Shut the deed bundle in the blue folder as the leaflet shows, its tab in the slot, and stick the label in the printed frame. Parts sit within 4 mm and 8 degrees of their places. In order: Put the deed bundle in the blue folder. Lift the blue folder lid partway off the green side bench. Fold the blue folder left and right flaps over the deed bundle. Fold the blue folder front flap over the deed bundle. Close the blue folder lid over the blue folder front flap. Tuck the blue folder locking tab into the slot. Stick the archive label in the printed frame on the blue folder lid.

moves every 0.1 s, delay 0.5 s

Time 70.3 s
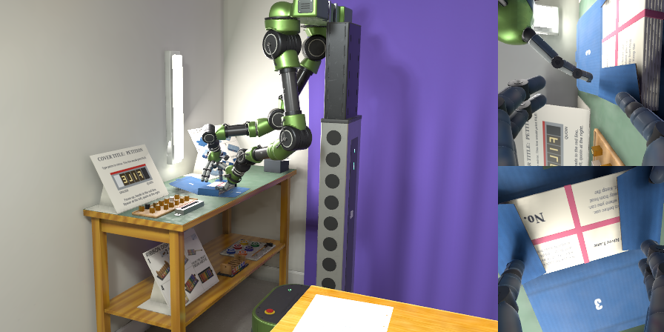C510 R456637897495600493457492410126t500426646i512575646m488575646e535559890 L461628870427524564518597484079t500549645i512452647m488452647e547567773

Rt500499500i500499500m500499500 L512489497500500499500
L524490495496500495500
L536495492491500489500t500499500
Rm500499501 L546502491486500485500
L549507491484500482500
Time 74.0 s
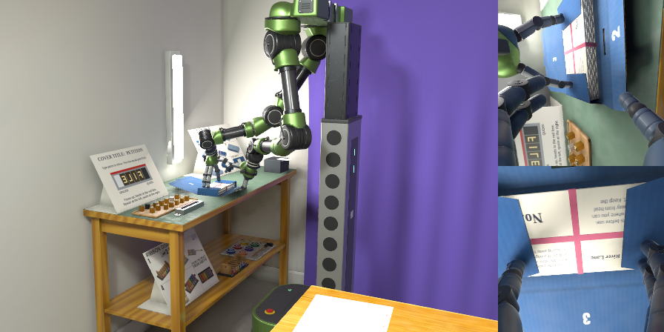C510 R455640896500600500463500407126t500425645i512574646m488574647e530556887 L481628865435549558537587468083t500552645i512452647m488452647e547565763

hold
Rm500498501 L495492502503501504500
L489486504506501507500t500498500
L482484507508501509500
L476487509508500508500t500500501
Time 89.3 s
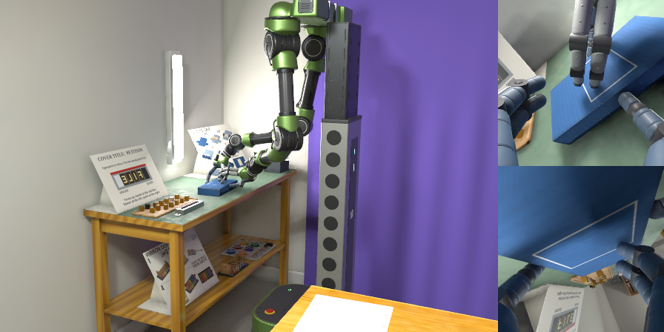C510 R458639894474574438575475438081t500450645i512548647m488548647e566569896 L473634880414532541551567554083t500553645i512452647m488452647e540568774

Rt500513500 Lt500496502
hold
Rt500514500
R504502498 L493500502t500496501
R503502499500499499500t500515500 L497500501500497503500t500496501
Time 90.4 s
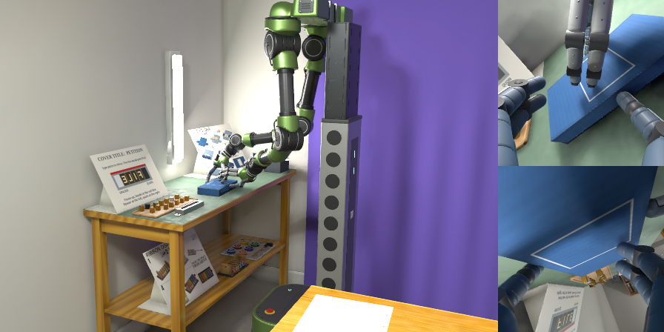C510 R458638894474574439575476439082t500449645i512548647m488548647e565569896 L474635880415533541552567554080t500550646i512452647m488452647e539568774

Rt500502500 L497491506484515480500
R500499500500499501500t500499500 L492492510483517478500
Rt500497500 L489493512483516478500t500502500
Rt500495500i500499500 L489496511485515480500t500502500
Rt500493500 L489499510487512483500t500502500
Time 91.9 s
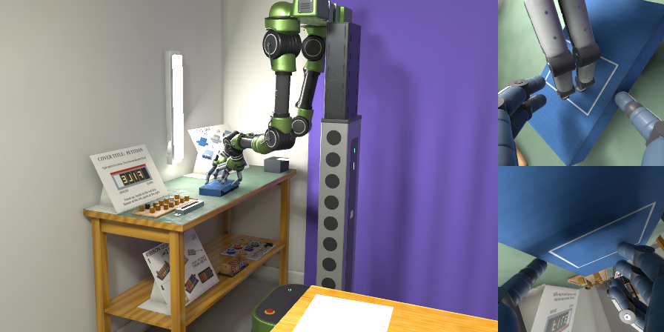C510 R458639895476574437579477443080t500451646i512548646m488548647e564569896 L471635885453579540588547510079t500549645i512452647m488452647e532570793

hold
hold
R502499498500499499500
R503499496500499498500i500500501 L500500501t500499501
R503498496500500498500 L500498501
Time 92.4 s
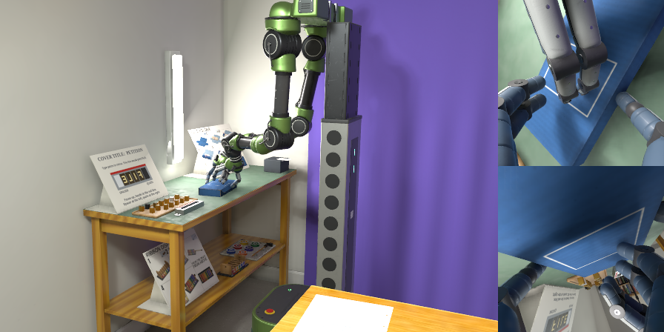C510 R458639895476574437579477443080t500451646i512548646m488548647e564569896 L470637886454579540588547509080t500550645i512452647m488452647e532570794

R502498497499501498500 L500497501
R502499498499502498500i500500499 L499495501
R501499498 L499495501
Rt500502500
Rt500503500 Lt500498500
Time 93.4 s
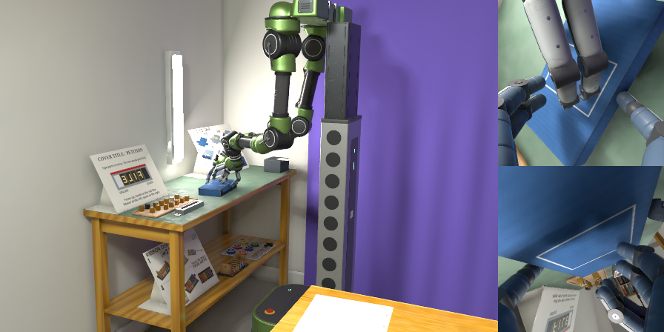C510 R458639894478574437577474442082t500448645i512548646m488548647e564569896 L470635886454579540588547509081t500551646i512452647m488452647e532570794

R503500498t500507500 L497500502t500495500
Lt500494500
Rt500508500 Lt500493500
R503500499t500509500 L498499501
Rt500510500 Lt500492501
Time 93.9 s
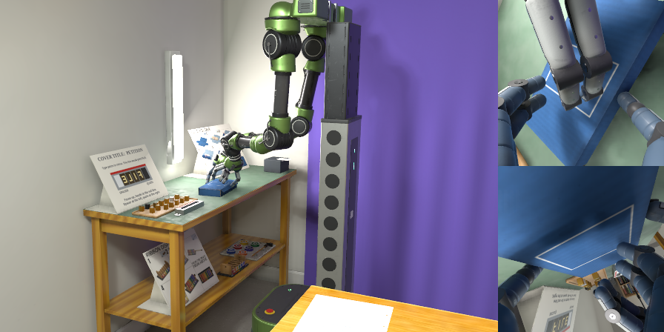C510 R459639894478574437577474442083t500448645i512548646m488548647e565569896 L469636886454579540588547509082t500552645i512452647m488452647e531570794

hold
Rt500511501 Lt500492501
Lt500491501
Lt500491500
R502500499t500512500 L499499501t500490500
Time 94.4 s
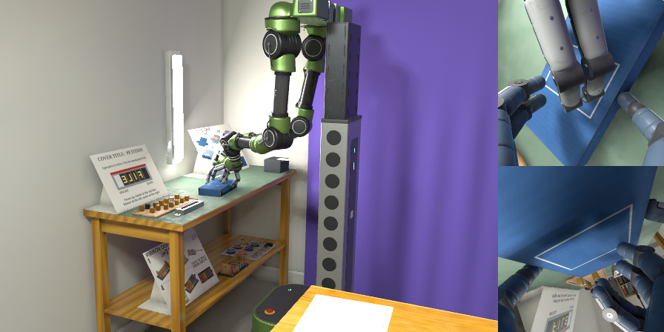C510 R459639894478574437577474442083t500448645i512548646m488548647e565569896 L469636886454580540588546509082t500552645i512452647m488452647e531570795

R500500499 L501499500
R499500500500500499500t500512500 L502499500t500490500
R498500500t500512500 L503499500
Rt500510500 L505498499
R500500499500501499500 L506497498t500493501
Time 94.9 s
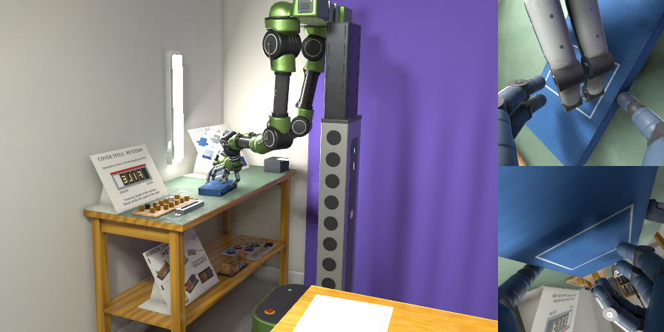C510 R459639894478574437577474442082t500449646i512548646m488548647e565569896 L469636886454580540588546509081t500551645i512452647m488452647e531570795

Rt500507500 L507495498t500495501
Rt500505500 L506495498t500497501
L504495499t500499500
Rt500503500i500500501
Rt500502500 Lt500501500
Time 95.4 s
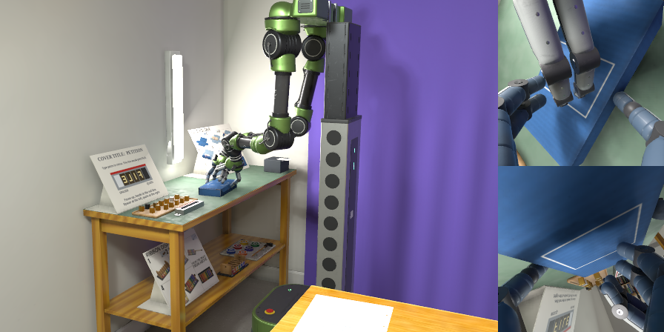C510 R457639894478574437577473442076t500455646i512548646m488548647e563568896 L471636886454579540588547509076t500545645i512452647m488452647e532570793

Rt500501500i500499501 Lt500502500
Rt500500499 Lt500502500
Rt500499500 L501500499t500502500
Rt500499500 Lt500503500
R501499500t500498500i500499500
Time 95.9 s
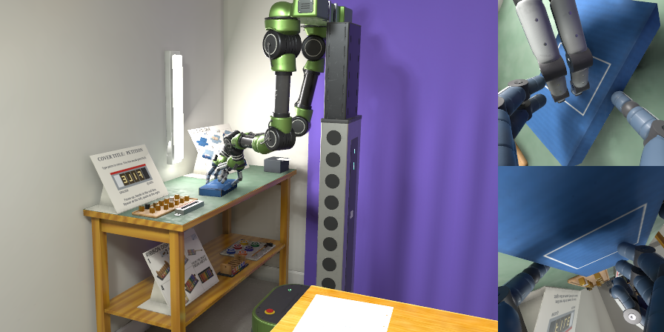C510 R457639894478575437576473441076t500455646i512549647m488548647e563568896 L472634885453579540588547510075t500545646i512452647m488452647e533570792

Lt500503500
Rt500498500
R501499499t500498500 L500499499
R502499498 L498499499t500502499
R502499497500499500500 L497500499
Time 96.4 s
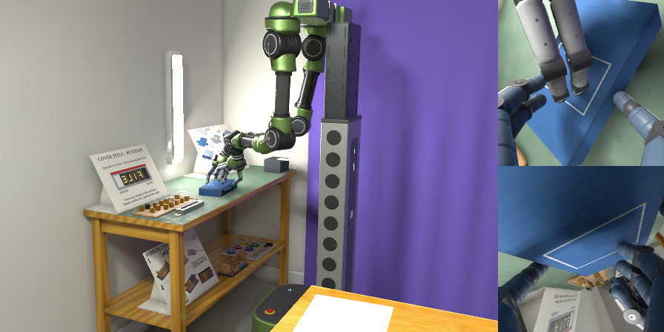C510 R458639894478575437576473441078t500453645i512548647m488548647e563568896 L472634885453579540588547510079t500548646i512452647m488452647e533570792

R503499497 L496500500
L496500501
R503500498 L496500501t500499500
R504500498 L496500501
R504500498 L496500501t500497501
R505500498 L496500501t500496501
L496500501t500495501
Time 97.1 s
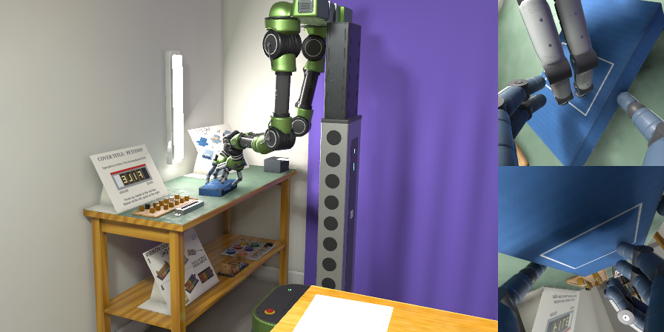C510 R458638893479575437577473442080t500451645i512548647m488548647e564569896 L471634885453579540588547510082t500552645i512452647m488452647e533570792

R504500498t500504501 L497500501t500494501
Lt500493501
Rt500506501 Lt500492501
Rt500508501 Lt500492501
Rt500509500 Lt500491501
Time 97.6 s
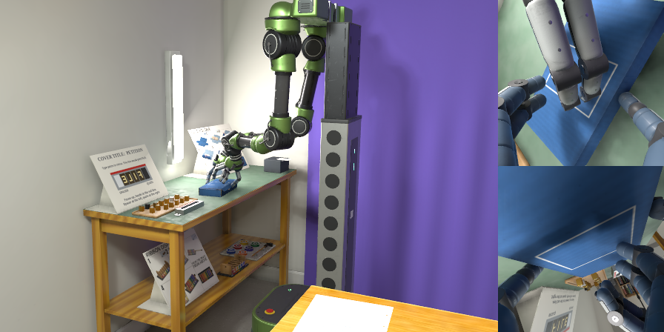C510 R459638893479575437577473442083t500447645i512548647m488548647e565569896 L469635885454579540588547509084t500553645i512452647m488452647e532570794

Rt500510500 Lt500491500
Rt500510500 Lt500491500
Rt500510500 Lt500490500
Rt500507500
Rt500509500i500496500m500495500
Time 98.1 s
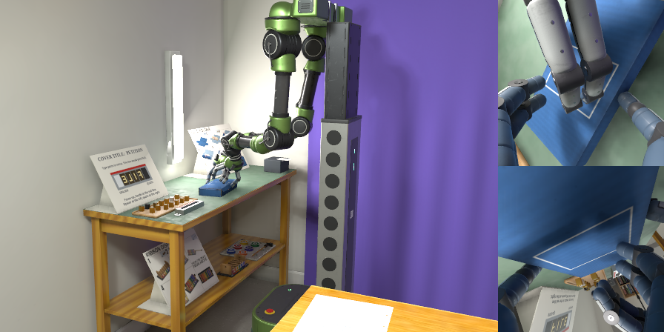C510 R459638893478575437577473442084t500447646i512548647m488548647e565569896 L469635886454579540588547509082t500552646i512452647m488452647e532570794

R504500499t500514500i500491500m500491500 L497499502t500491500
R505501499t500517500i500489500m500489500 L495499502t500490500
Rt500514500i500492500m500494500 L494499502
R506501498t500510500i500497500m500500499 L494499502
Rt500507500i500500499m500504500 L494500502
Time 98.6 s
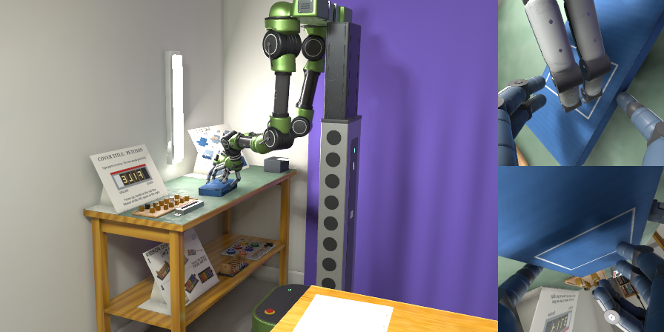C510 R459638893479575437577473442083t500448645i512548647m488547647e565569896 L469635885454579540588546509081t500550645i512452647m488452647e532570794

R507501498t500505500i500502500m500506500 Lt500488501
Rt500505501i500503500 L495499502
R505501498t500506501i500505500m500506500 Lt500487501
Rt500508501i500504500m500505500
Rt500511501
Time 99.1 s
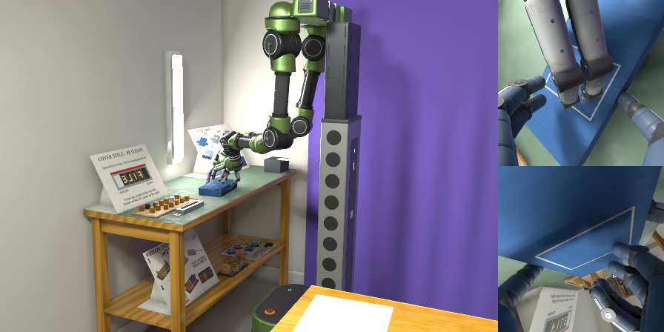C510 R459638893478574437577473442077t500447645i512542647m488540646e565569896 L469636886454580540588546509082t500552645i512452647m488452647e531570794

Rt500513501 Lt500488500
Rt500514501
Rt500516501
Rt500517501 Lt500488500
Rt500518500
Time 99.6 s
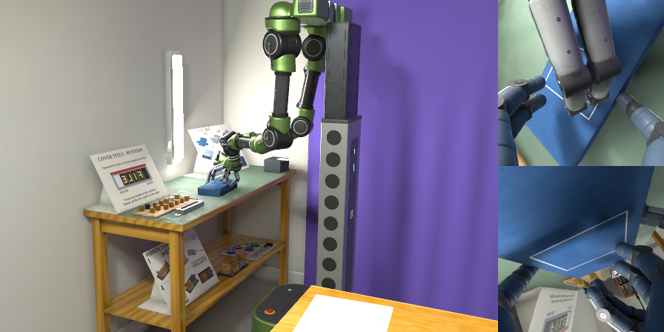C510 R460638893478575437577474442088t500443645i512547647m488547647e566569896 L468636886455580540588546509080t500550645i512452647m488452647e531570795

Rt500519500
Rt500520500
Rt500520500
Rt500521500
Rt500521500 Lt500487501
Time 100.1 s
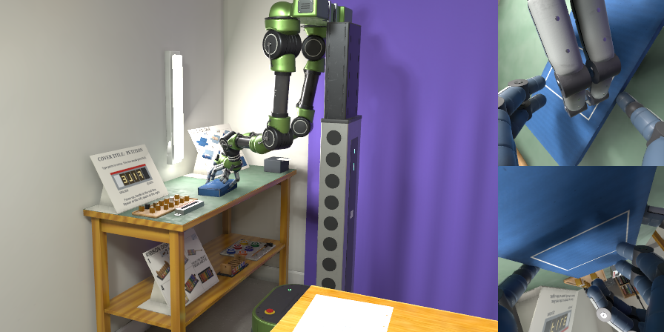C510 R460638893478575437577474442086t500444645i512548647m488548647e566569896 L468636886455580540588546509080t500549645i512452647m488452647e531570795

Rt500521499
Rt500521499
Rt500521499 L495498503t500486500
R506502497500499499500t500521499 L495499504
R507503497500499500500t500521499 L495500504t500485500
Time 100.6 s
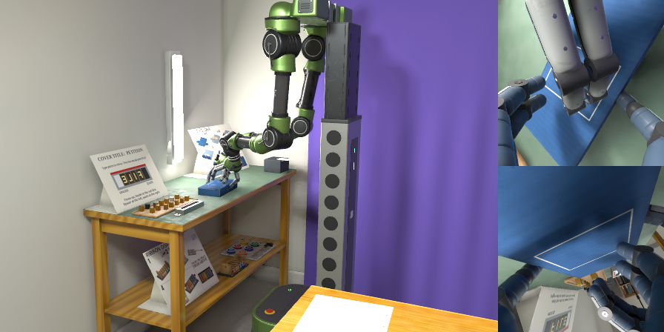C510 R459638893478575437577474442083t500448645i512548647m488548647e566569896 L469636885455580540588546508081t500550645i512452647m488452647e531570795

R507503497500498500500 L494500505
R508503497500498500500t500521499 L493500505t500485500
L493500505
R508503496499499500500t500522499 L492500505
R509503496 L491500505
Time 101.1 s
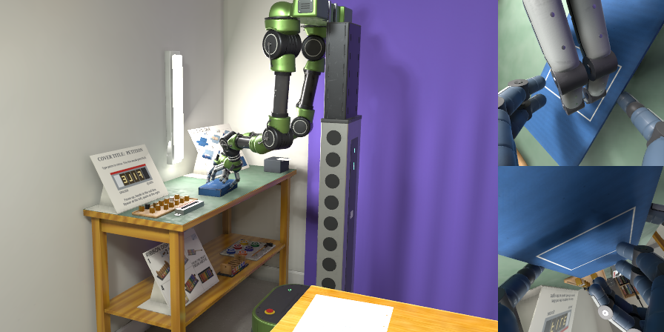C510 R459638893478575437578475443081t500450645i512548647m488548647e566569896 L469636885455580539589546508081t500550645i512452647m488452647e531570795

R509503496499499499500 L490501505
Rt500523499
Lt500484501
Rt500524499
hold
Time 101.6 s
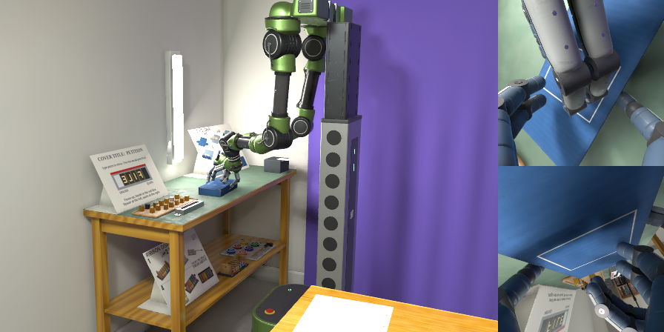C510 R460638893477574437580477444081t500449645i512548647m488548647e566569896 L469637886456581540589545507080t500550645i512452647m488452647e530570795

Rt500525499 Lt500483501
L492500505
R506503497 L494500504
R504503497t500526499 L496500504t500482501
R503503498 L497500503
R503503498t500525498 L498500502
R503503497499501497500 L499499501503497505500
R503502497 L500499500504496506500
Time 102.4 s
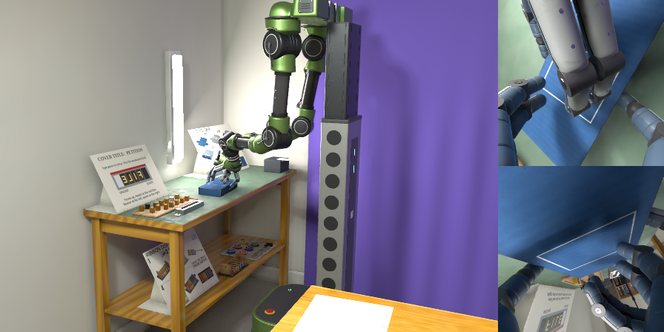C510 R460638893477574437580478444082t500449645i512548647m488548647e566569896 L468637886457581540589544507081t500551645i512452647m488452647e530570796

R503502497t500521498 L501499499504495507500t500487500
R503502497t500519498 L502498498504495507500t500488500
R503502497t500517498 L502498498505495508500t500490500
R502501498t500514498 L503498497505494508500t500491500
R502501499500501498500t500512499 L505498496507493510500t500492500
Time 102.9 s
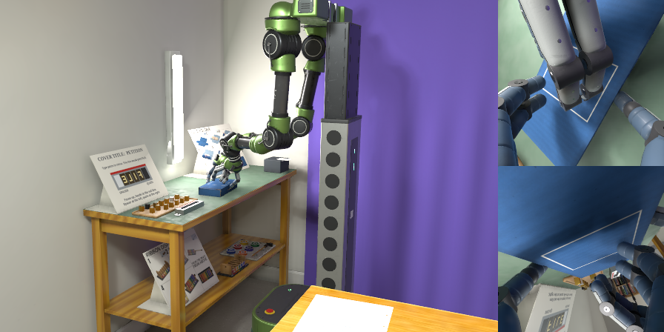C510 R458638894478574437579476444076t500455646i512549647m488548647e565569896 L470637885454579540588546509076t500546646i512452647m488452647e532570793

R502501499t500510499 L507497494509491512500t500493500
R501501499t500507500i500499500 L509497493510490513500t500495500
Rt500504500 L510496492510489514500t500496500
R500499499t500502500i500498500 L511496492510489514500t500498500
R499499500500501499500t500499500i500497500 L511497492511489514500t500499500
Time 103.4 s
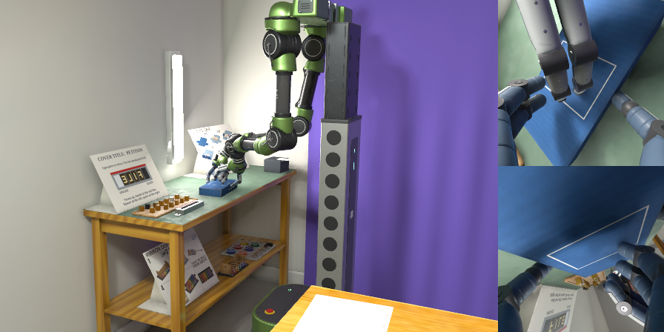C510 R458638894478574437579475444072t500460645i512549647m488548647e564569896 L471637884446573541584552517074t500544646i512452647m488452647e536570788

R498499500t500498500 L512498492511489514500t500501500
R498499500t500496500i500499500 L512499491511489515500t500503500
R498499500500501500500t500492500 L513499491511489515500t500506499
R498499500t500492500i500501500 L512498493511491514500t500506499
Rt500493500 L510499496509494509500
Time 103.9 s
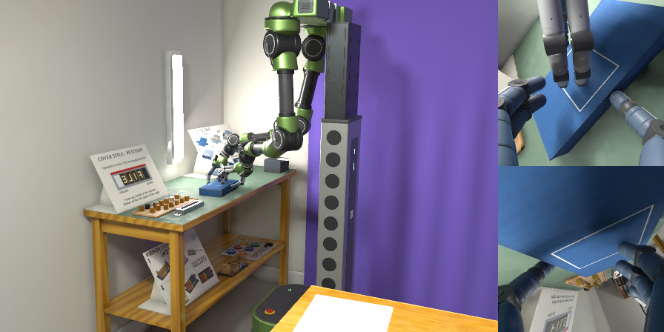C510 R458639893479575437578474443070t500461646i512549647m488548647e563568896 L475635881428556540569563536073t500542646i512452647m488452647e540569777

hold
hold
hold
R501499500
hold
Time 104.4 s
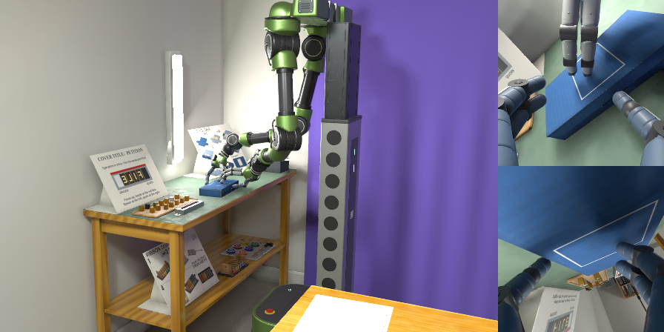C510 R457639893479575437577473442077t500454646i512548647m488548647e562568897 L479634877412534535548568556078t500548645i512452647m488452647e538568772

hold
R501499500
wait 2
R499489497498507495500t500504500i500495500m500495500 L505495492500501500500
R498478494496514490500t500511500i500488500m500488500 L508490483499503500500
R500462496493523483500t500511500i500488500m500488500 L510481473
R505455503492527479500t500511500i500488500m500488500 L508473469500502501500
R516457518491528477500t500512500i500488500m500488500 L506471470
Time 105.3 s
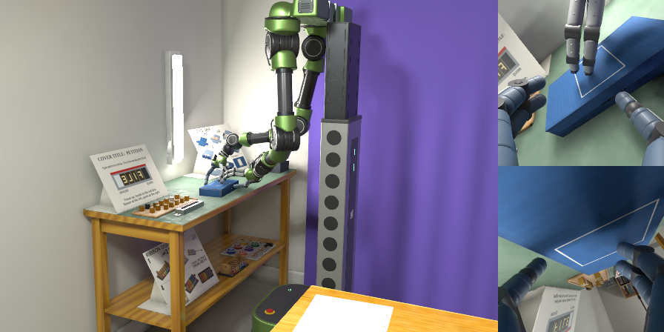C510 R456639894479575437577473442080t500451646i512548647m488548647e562568897 L480634877411531534546567558079t500549645i512452647m488452647e537568772

R527466533491526479500t500512500i500488500m500488500 L503474475
R539478547490525481500t500513500i500488500m500488500 L502483485
R546487556490524484500t500505498i500497499m500497499
R550492560489525486500t500515495i500489497m500489497
R551493561489526488500t500503499i500498499m500498499
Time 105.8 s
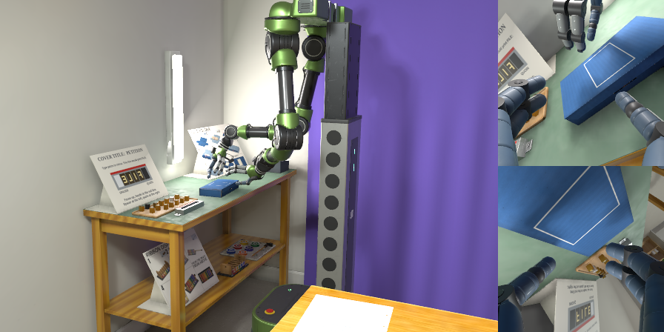C510 R458625894476574437548453426051t500465646i512533647m488533647e563568896 L483626867412531537548567556079t500549645i512452647m488452647e540564759

R552494561489527489500t500513497i500490498m500490498 L500499500500500500500
R552494561489529490500t500497503i500501502m500501502
R552495560489530491500t500505499i500496500m500496500
R552495559490531493500t500494503i500503502m500503502 L501499499
R553496559490532494500t500496501
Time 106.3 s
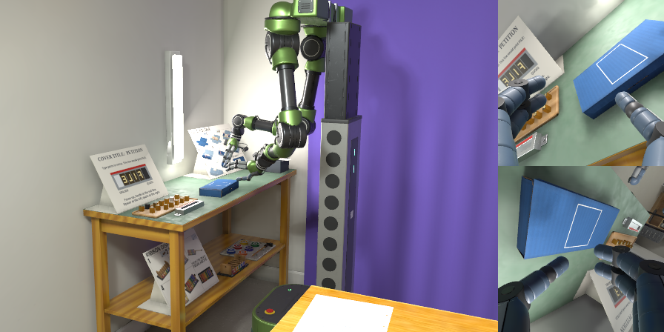C510 R475618917469570436506434425021t500482643i512520645m488519645e569569897 L483622864412531537547568557079t500549645i512452647m488452647e542562755

R554496558491533495500
R555497557491534496500i500501500
R555497556492534497500m500501500
R556498555493534498500
R557498554494534499500
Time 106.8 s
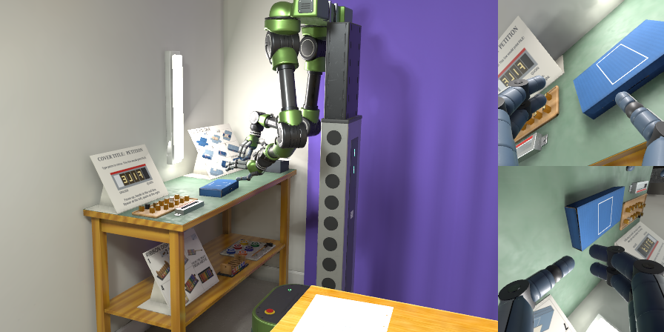C510 R497616943449565444468425442020t500481645i512519646m488519647e574570898 L483622864412531537548567556079t500549645i512452647m488452647e542562755

R558499553495534500500
R559498551496533501500
R560498550498533501500
R561497549499533501500
R562497547500533501500
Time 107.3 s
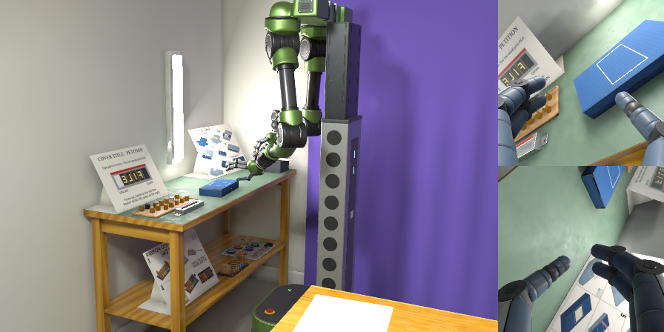C510 R519614967429562467443422475024t500479645i512520647m488520647e576570899 L483622864412531537548567556079t500549645i512452647m488452647e542562755

R562496546501532501500
R561495545503531501500
R559494542504529501500
R550494535503525501500
R538494527503519501500
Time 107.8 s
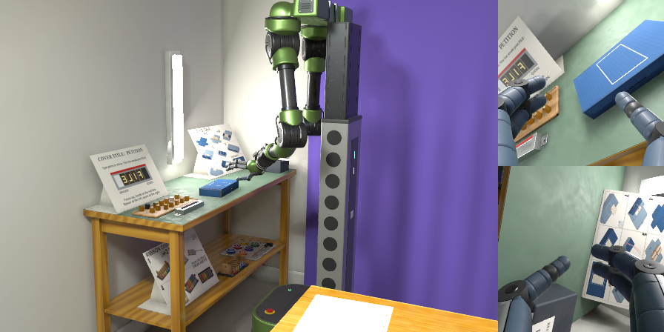C510 R544614989420560502440420507024t500479645i512520647m488520647e579569903 L483622864412531537548568556079t500549645i512452647m488452647e542562755

R522495515502511500500
hold
R503499501
hold
hold
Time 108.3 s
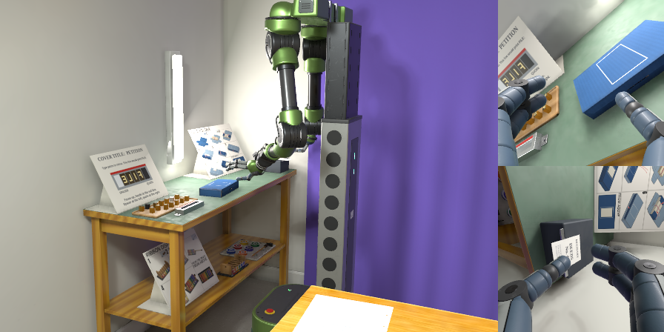C510 R567611999426558535449418527024t500479645i512520647m488520647e582569907 L483622864412531537547568556079t500549645i512452647m488452647e542562755

hold
hold
hold
R499499498
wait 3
R499514499503501505500
R498529499506501510500
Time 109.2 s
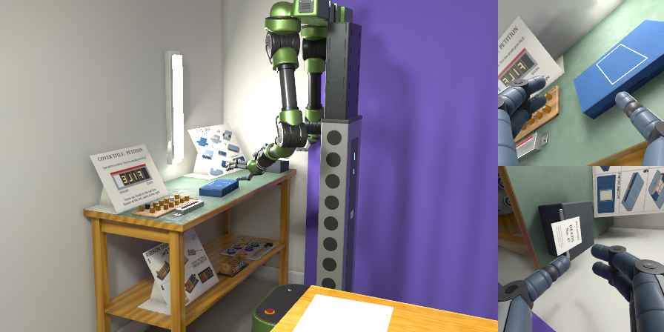C510 R570611999428558539450418528024t500479645i512520647m488520647e582569908 L483622864412531537547568556079t500549645i512452647m488452647e542562755

R496545499509501516500
R494548500510500517500
R491541502509500514500
R487528505506501509500
R483515508
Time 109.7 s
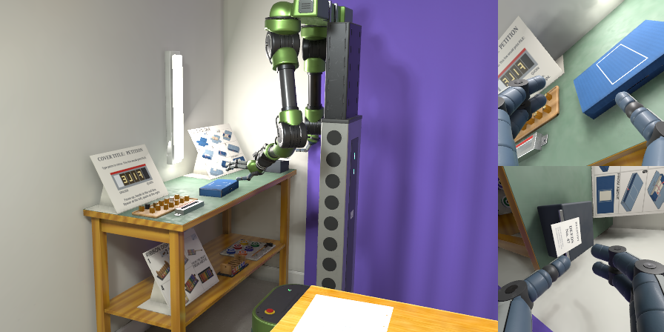C510 R569617999425551542456414525024t500479645i512520647m488520647e582569907 L483622864412531537548568556079t500549645i512452647m488452647e542562755

R482507509
R486502507
hold
hold
hold
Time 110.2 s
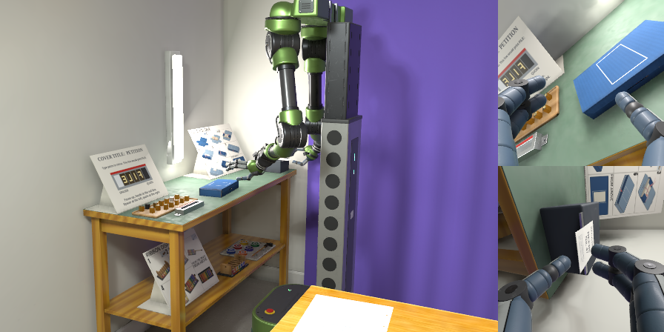C510 R565630999418534546470406516024t500479645i512520647m488520647e583568909 L483622864412531537547568556079t500549645i512452647m488452647e542562755

hold
Rt500505500i500495500m500494500
hold
Ri500495500
Rt500505500i500495500m500494500
Rt500505500i500495500m500494500
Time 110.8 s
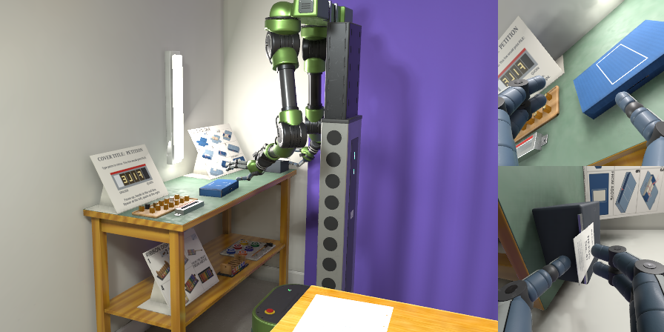C510 R561631999418534546470406516024t500479645i512520647m488520647e583568910 L483622864412531537547568556079t500549645i512452647m488452647e542562755

Ri500495500m500494500
Rt500505500i500495500m500494500
Rt500505500i500495500m500494500
Rt500505500i500495500
Rt500501500i500499500m500498499
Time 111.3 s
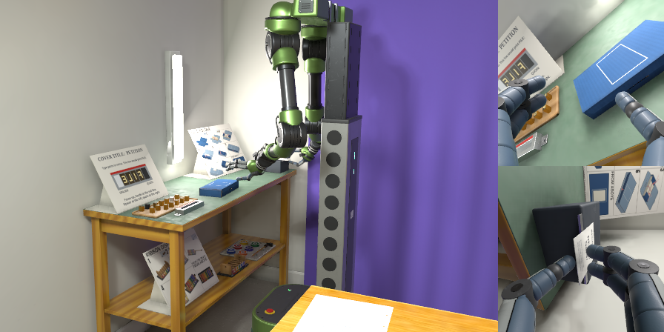C510 R561631999418534546470406516009t500486645i512513647m488512647e583568910 L483622864412531537547568556079t500549645i512452647m488452647e542562755

Rt500505497i500496498m500494497
Rt500511494i500492496m500489495
Rt500515492i500489494m500487493
Rt500513493
Rt500513493m500486493
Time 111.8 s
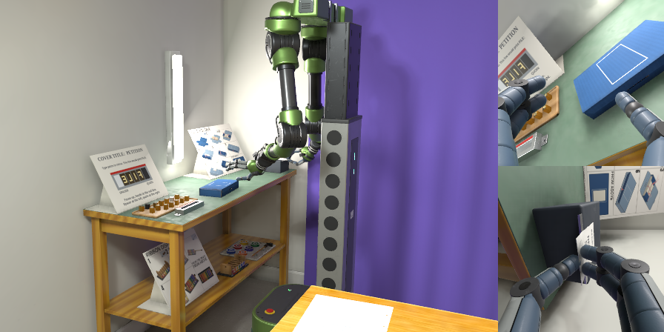C510 R561631999418534546470406516000t500491646i512507647m488507648e583568910 L483622864412531537547568556079t500549645i512452647m488452647e542562755

hold
Rt500513494
hold
hold
hold
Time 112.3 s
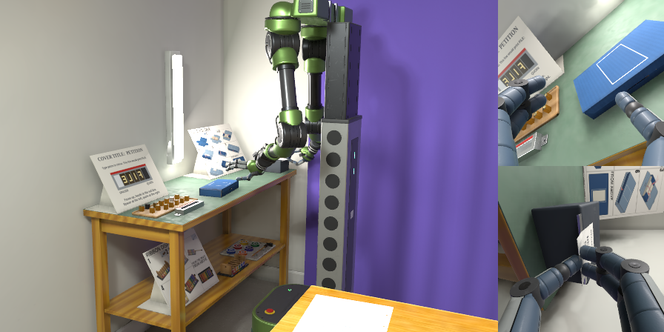C510 R561631999418534546470406516000t500493644i512506646m488506646e583568910 L483622864412531537547568556079t500549645i512452647m488452647e542562755

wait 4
R503498498
R506495496
R510491494500499500500
R513488492
R513482492500499500500
R515475491
R515471491
R515471491
R511478493
